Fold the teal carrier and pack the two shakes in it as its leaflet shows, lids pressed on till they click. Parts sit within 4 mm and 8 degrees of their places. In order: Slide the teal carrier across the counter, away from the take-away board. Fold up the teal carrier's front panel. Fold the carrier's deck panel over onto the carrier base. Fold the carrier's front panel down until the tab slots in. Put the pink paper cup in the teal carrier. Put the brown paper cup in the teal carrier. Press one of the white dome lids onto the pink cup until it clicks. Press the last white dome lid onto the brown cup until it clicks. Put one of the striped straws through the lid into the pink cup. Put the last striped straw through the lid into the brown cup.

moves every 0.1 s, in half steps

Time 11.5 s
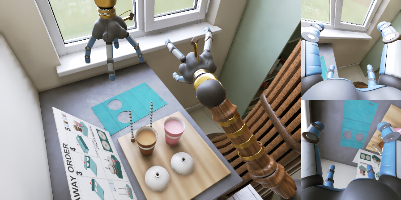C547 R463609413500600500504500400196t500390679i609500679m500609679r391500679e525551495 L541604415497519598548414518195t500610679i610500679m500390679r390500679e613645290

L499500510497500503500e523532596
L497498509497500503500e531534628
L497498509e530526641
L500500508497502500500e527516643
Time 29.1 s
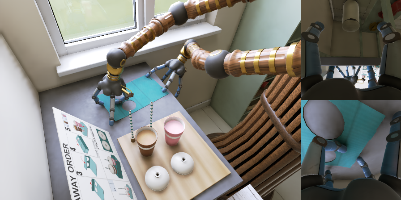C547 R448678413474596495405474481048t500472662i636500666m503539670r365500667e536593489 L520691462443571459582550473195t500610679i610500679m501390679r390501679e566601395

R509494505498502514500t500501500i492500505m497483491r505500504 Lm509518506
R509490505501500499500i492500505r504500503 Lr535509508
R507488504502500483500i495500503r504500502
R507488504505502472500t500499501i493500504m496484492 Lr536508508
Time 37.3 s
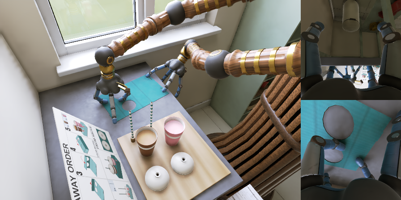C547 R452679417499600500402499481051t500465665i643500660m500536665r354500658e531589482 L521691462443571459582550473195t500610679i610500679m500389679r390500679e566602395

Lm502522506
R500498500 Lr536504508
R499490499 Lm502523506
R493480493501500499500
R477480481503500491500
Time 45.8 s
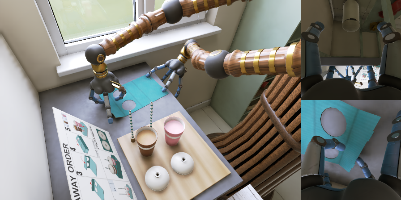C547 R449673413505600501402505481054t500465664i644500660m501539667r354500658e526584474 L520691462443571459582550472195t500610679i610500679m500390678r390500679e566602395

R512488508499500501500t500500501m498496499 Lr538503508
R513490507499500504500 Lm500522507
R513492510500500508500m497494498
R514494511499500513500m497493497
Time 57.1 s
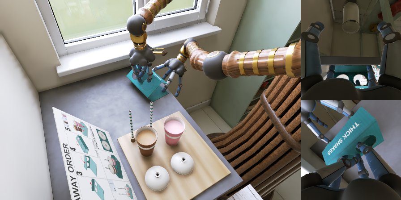C547 R495654443511599508420513442000t500528661i532505689m498538691r468503689e544565520 L520690462445573460583548473195t500610679i610500679m499391679r391500679e564602393

R516508509490500513500t500501498m501491498e544522538
R513508507490500513500t500500499m501489497 Lr527500507
R511508505492500512500m501488497
R509508505492500512500t500499500m502487496 Lm501517505r527501507
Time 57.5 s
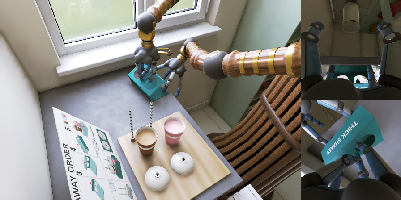C547 R497655445502600502419502441000t500526661i532505689m499535690r468504689e554569528 L520690462445573460583548473195t500610679i610500679m499391679r391500679e564602393

R507508504492500512500t500501499m502488496
R507508504490500510500 Lm501516505
R507508504490500510500m502489496
R509508503492500512500m502491497
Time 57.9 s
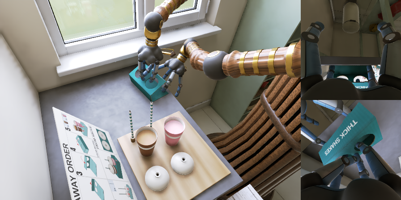C547 R498657446491599493419489442000t500526661i532505689m499531688r468504689e562572534 L520690462445573460583548473195t500610679i610500679m499391679r391499679e564602393

R507508504492500512500m502492498
R507508504493500510500m502493498 Lr526501507
R506508503493500510500m502494498 Lm502516505r526502507
R503506500t500500499m502493498
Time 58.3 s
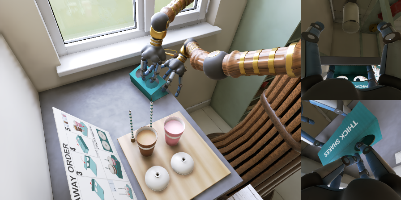C547 R500658447483598488420479443000t500526661i532505689m499531688r468503689e571576538 L520690462445573460584548473195t500610679i610500679m500391679r391499679e564602393

hold
Rm502495499
Rt500501499m502495499
Rm502495499
Rm502494499
Rt500501499 Lr525502506
Rm502493498
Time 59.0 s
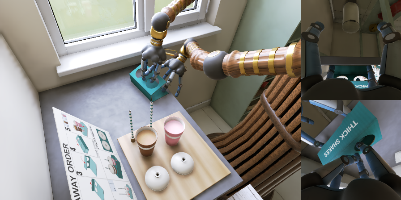C547 R500658447483598488420479443000t500526661i532505689m499531689r468504689e571577539 L520690462445573460584548473195t500610679i610500679m500391679r391499679e564602393

Rt500501499 L500514494r525503506
L503506497
Rt500500499 L503496500m502515505
L503488500r523502506
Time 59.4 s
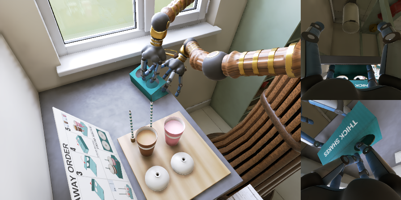C547 R499658446483598488420479443000t500525661i532505689m499530688r468504689e571577539 L520689462446574460584547474195t500610679i610500679m501393680r395501680e563601392

L506484500r520502505
Rt500501499 L506490500m500508502r514501503
L504496501m500502501r508501502
L513500507m499498499r503501501
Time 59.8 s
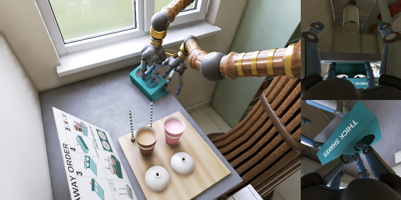C547 R499658446483598488420479443000t500525660i532505689m499530688r468504689e571577539 L521687462447576462585546474188t500610679i610500679m501402683r405501683e561601390

L525498515m499496499r500501500
R501504499499500501500m502494498 L542494526m499494498r498502500
R503504500497500503500t500500499m502493497 L552488532m499492497r496502499
R503504500499500504500t500501499m502492497 L543482527m500492497r491500497
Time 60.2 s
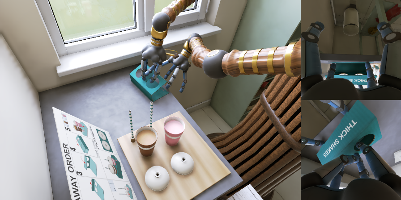C547 R500658447482597486421477444000t500525660i532505689m499529688r468504689e573577540 L529686468448576462585546474194t500610679i610500679m500397681r403502683e565601395

R503506500499500504500m502493498 L527478518r489499496
R501508499497500503500 L513484507m500496499r490498497
R501508499496500504500t500500499m501493498 L506494500r494499498
R503506500497500506500m501492497
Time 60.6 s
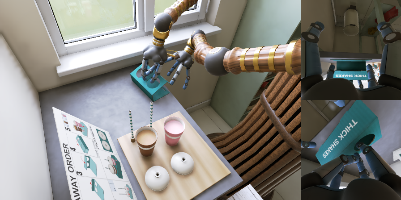C547 R500659447478596484422473444000t500524660i532505689m499529688r468504689e577579541 L532683470448576462585546474195t500610679i610500679m500390679r391500680e566600396

R501506501499500504500t500500499m501491497
R501506501497500503500t500501499m501490497
R503506500496500504500t500501500m501491497e514504505
R503508500497500506500t500501499 Le500492506
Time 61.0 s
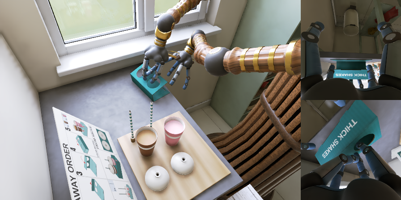C547 R500659447474595481423468445000t500524660i532505689m499527687r468504689e581580542 L532683470448576462585546474195t500610679i610500679m500390679r391500679e566600396

R501508501499500504500t500501500m501490496
R501506501499500504500t500501499m501491497
R501506501499500504500
R503508500497500503500m501492497
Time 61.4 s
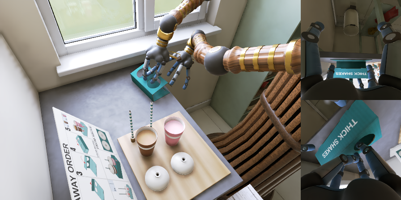C547 R501660447471593479424464446000t500524660i532505689m500528687r468504689e585582543 L532683470448576462585546474195t500610679i610500679m500390679r391500679e566599397

R503508500497500503500t500500499
Rm501492497
Rt500499500m501493497
Rt500501500m501493498
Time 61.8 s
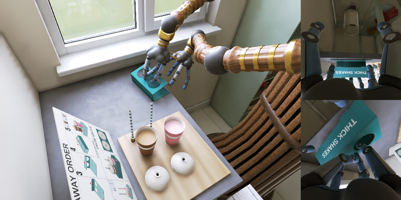C547 R501660447469592477425462446000t500524660i532505689m499527686r468504689e587583544 L532683470448576462585546474195t500610679i610500679m500390679r391500679e566599397

Rt500501500
Rm501494498
hold
Rm500493498
hold
R500504500 L501498499
R499504504 L500498503 B500502500
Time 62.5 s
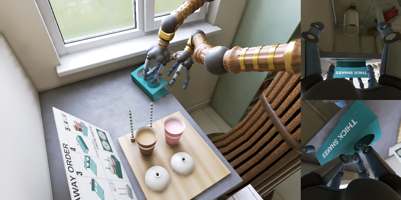C547 R501660447469592477425462446000t500524660i532505689m499528687r468504689e587583544 L532683470448576462585546474195t500610679i610500679m500390679r391500679e566599397

R498504511m500492497 L502498510 B500505500
R496504516 L500498514 B499509500
R496502519 L499496516 B499511500
R498502520m499493498 L501496517 B499511500
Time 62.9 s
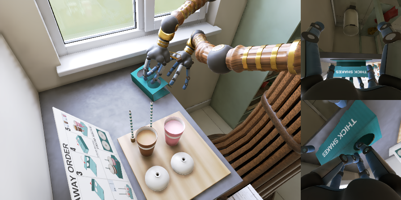C547 R501660447469592477425462446000t500524660i532505689m499528686r468504689e589582542 L532683470448576462585546474195t500610679i610500679m500390679r391500679e569598397

R498502517500500500500 L499496516 B499509500
R499504513 L500498511500502500500 B500506500
R499504507m501493498 B500503500
L501500501
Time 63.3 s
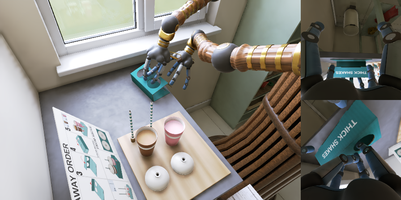C547 R501660447469592477425461447000t500524660i532505689m499528687r468504689e592581540 L532683470448576462585545474195t500610679i610500679m500390679r391500679e572596397

Rm501492498
hold
Rm500492497
Rm500491497
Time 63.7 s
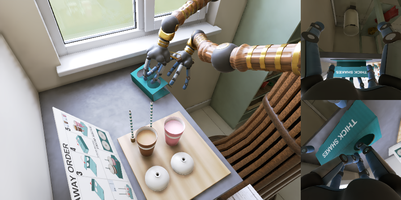C547 R501660447469592477425461447000t500524661i532505689m499528687r468504689e592581540 L532683470448576462585546474195t500610679i610500679m500390679r391500679e572596397

hold
Rm500492497
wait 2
R501500499499500501500 L493494490
R503500500497500503500m500493498 L483492484500498500500
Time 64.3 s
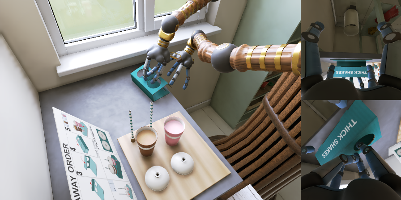C547 R501660447468592476425460447000t500524661i532505689m499528687r468504689e593582540 L532683470447576463585546474195t500610679i610500679m500390679r391500679e571596397

R503502500499500504500 L478498482
R503504500499500504500 L483506484
R503506500497500506500t500501499 L484510485
R501506501496500504500t500501500 L485508486m499500499r499499499
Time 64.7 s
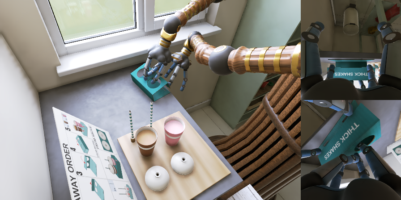C547 R501661447464590474427456448000t500524660i532505689m499529687r468504689e597584541 L527684467448576462585545475195t500610679i610500679m501390679r391501679e569597394

R503506503497500503500t500501499m501491497 L493504490
R503508500499500504500t500501500
R503508500499500504500t500501499 Lr498498499
R503506500499500501500
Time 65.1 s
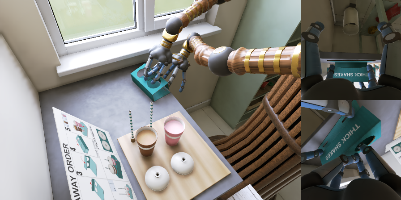C547 R502661448461588472429452449000t500525661i532505689m499529687r468504689e601586541 L526685466448576462585545475195t500610679i610500679m501391679r392501679e569598394

R503506500500500500500 Lm499498500r497498500
Rm501491498
R500504500t500501499
Rt500501500 Lm499498499r497498499
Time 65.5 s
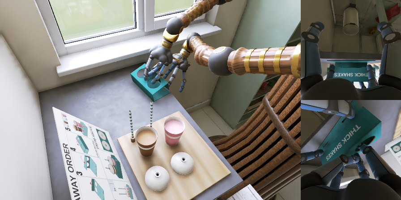C547 R502661448460587471429451450000t500525660i532505689m499530688r468504689e602586541 L526685466448577462585545475195t500610679i610500679m500390679r391500680e569598393

Rt500501499m501488496
Rt500501499 L501494499
R503506500500500500500 L503478500
R504508501497500503500 L504466498r497499498
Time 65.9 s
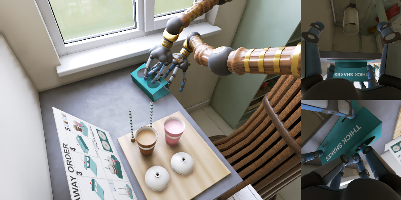C547 R502661448460587470429450450000t500525660i532505689m499531688r468504689e603586541 L526683466448577462585545475195t500610679i610500679m500391679r391500680e568597393

R506510503497500503500t500501499m501488497 L504476498
R506512503500500503500 L503492497
R503508503500500503500m502488497 L504504498m500501500
R503506503497500503500t500501499m502486495 L504504498500500500500
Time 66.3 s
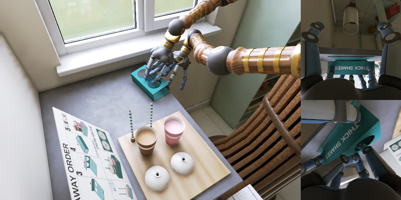C547 R503662448457585469431447451000t500524661i532505689m499529688r468504689e607588541 L527681466448576462585546475195t500610679i610500679m499389678r389500678e567597393

R501506501497500503500 L504504498
R503506500499500504500t500501499m501487495 L503504500
R504506501499500504500 L503504500r500499500
R504506501497500503500 L504502498
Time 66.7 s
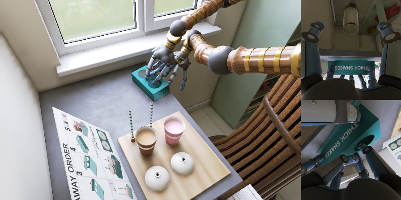C547 R503663448454582466433443452000t500524661i532505689m499528687r468504689e612590541 L527682467448576462585546475195t500610679i610500679m500391679r388500678e568597394

R503506503497500503500m501489496 L504504498r501499501
R503506503497500506500 L504504498
R504506501497500506500 L504502498
R504504501499500504500t500500499m501490496 L503504500r501500501
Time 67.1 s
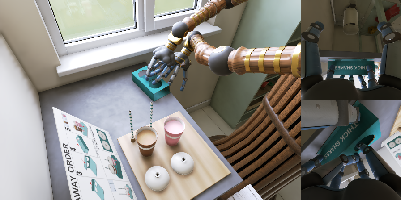C547 R504664449451579464435439454000t500524661i532505689m499528687r468504689e616592541 L528683467448576462585546475195t500610679i610500679m500391679r389499679e569597394

R501504501 L501506499r501500500
L501506499
Rt500501499m501492497 Lr502500500
Rt500501500
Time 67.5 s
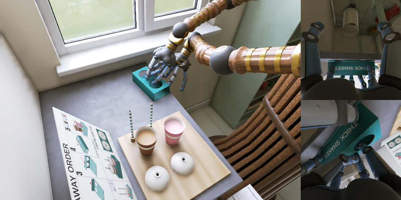C547 R504664449450579464436439454000t500524660i532505689m499527687r468504689e617593541 L528685467448576462585546475195t500610679i610500679m500391679r390500679e570598395

Rt500501499 Lm501499500r500501500
Rt500501500m501493498 L503498497
Lr499500500
Rt500501499 Lm500500501
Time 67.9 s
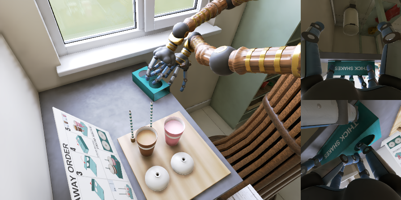C547 R504664449450579464436439454000t500524661i532505689m499528687r468504689e617592541 L528685467448577462585546475195t500610679i610500679m500390678r391500679e570598395

Rt500500499
Lm500501500
Rt500501499m501492497
Rt500501500m501492497e483474512
Rt500501499e471454519
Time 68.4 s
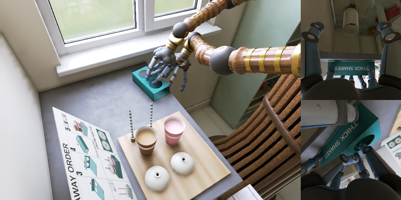C547 R504664449450579464436438454000t500524660i532505689m499528687r468504689e616591541 L528685467448576462585546475195t500610679i610500679m500391679r390500679e570598395

Rt500501500e468450519
Rt500501499e468452517
Rm500493498e467450515
Re464450512
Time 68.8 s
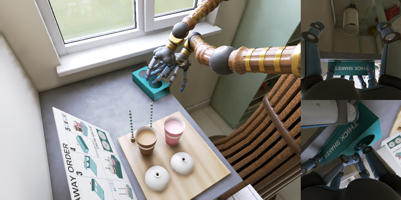C547 R504664449450579464436439454000t500524660i532505689m500528687r468504689e610580545 L528685467448576462585546475195t500610679i610500679m500391679r390500679e570598395

Re469458509 L501500496
R503498500m500492498 L500508494
R504498501501500496500 L498514493
hold
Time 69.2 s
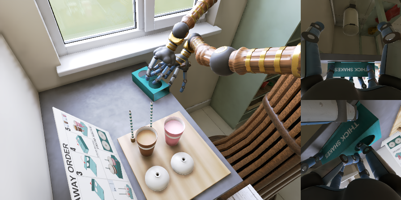C547 R504664449451580464435439454000t500524660i532505689m499529687r468504689e606575546 L527687467448576462585546475195t500610679i610500679m501390679r390500679e571598395

Rm500490497 Lm499500500
R504504498499498504500
R507510501496498510500 L504500498
R509512503495500509500t500501500m500490496e530514501 Lm499500501
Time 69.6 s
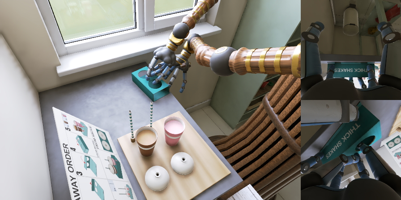C547 R504665450449577462437437455000t500524660i532505689m499529688r468504689e609576546 L527687466448576462585546475195t500610679i610500679m500390679r390500679e571598395

R509514503496500507500t500501499e517504502 L506500500
R507514501497500506500t500501500m501489496e513504501 L503500500
R504512501499500504500t500501499m501490497
R503510500499500501500i498500500m501490498r501499500
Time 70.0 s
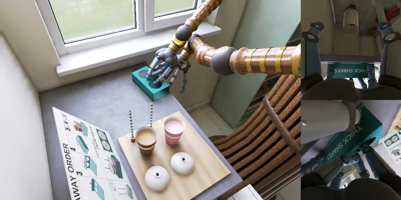C547 R505666450444573460441431457000t500525660i532505689m499532688r468505689e614578546 L528687467448576462585546475195t500610679i610500679m500390679r390500679e571598395

Rt500502499m501489499 Lm500500499
Rt500502499m501487498r501498500
Ri499499500m501483497r500497500
Rt500502499m501481495r500496500
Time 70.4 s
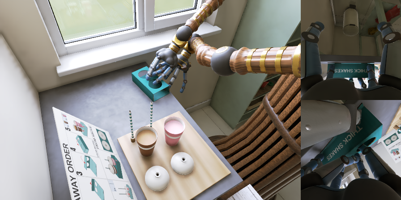C547 R505666450444572459442430458000t500525661i532507689m499533690r468506689e615578546 L528687467448577462585545475195t500610679i610500679m500391679r390500679e571599395

Rt500501499i499498500m501482495
Rm501482493r500495501
R503510500t500501499i499497500m501484494r501494501
L500498497
